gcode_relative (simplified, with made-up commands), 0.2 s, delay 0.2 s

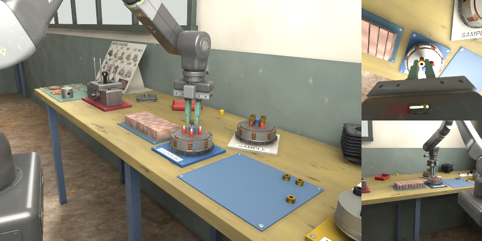R 596 194 88, 0 0 -100, 69 -72 0, 16. Base. Camera 215 -562 360, 39 87 -31, 91 -41 2

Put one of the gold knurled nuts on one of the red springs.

G91 G1 X0.0 Y0.3 Z-0.4 A0.0 B0.1 C-6.2 S20.4
